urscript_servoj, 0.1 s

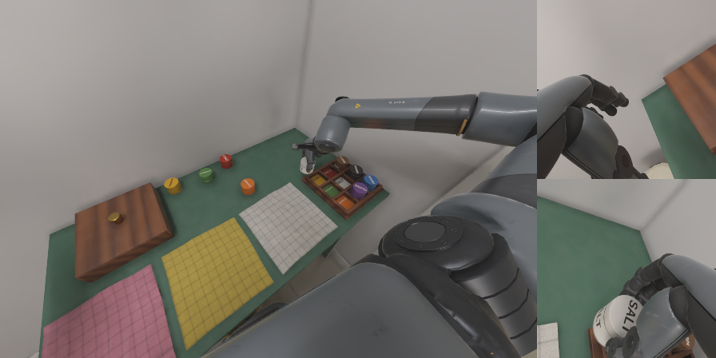R joints 40 105 -52 117 -118 55 -109, 495 -379 914, 0 0 -100, 88 -47 0, 45, tips 17 16 123, 26 77 125, 6 77 125, -14 43 57. L joints -11 57 35 138 58 -99 34, 420 438 1059, 0 -1 -100, -96 -26 0, 96, tips 17 13 122, 29 -106 123, 6 -107 125, -18 -107 121. Torso joints 626. Base. Head -26 49. Camera 121 -34 1378, 59 -29 -75, -44 -90 0
servoj([0.7046, 1.8248, -0.9131, 2.0454, -2.0614, 0.9526, -1.8991]) # right
rq_move(137) # right
set_thumb([0.017, 0.016, 0.123]) # right
set_index([0.026, 0.077, 0.125]) # right
set_middle([0.006, 0.077, 0.125]) # right
set_ring([-0.014, 0.043, 0.057]) # right
servoj([-0.1889, 0.9960, 0.6188, 2.4085, 1.0041, -1.7244, 0.5896]) # left
rq_move(0) # left
set_thumb([0.017, 0.013, 0.122]) # left
set_index([0.029, -0.106, 0.123]) # left
set_middle([0.006, -0.107, 0.125]) # left
set_ring([-0.018, -0.107, 0.121]) # left
set_torso([0.626])
set_base([0.000, 0.000, 0.0000])
set_head([-0.4508, 0.8508])

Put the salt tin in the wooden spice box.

servoj([0.6608, 1.9379, -0.9355, 2.0621, -2.0187, 0.8536, -1.9052]) # right
rq_move(175) # right
set_thumb([0.018, 0.036, 0.119]) # right
set_index([0.025, 0.068, 0.123]) # right
set_middle([0.006, 0.066, 0.122]) # right
set_ring([-0.013, 0.043, 0.056]) # right
set_base([0.000, 0.000, -0.0001])
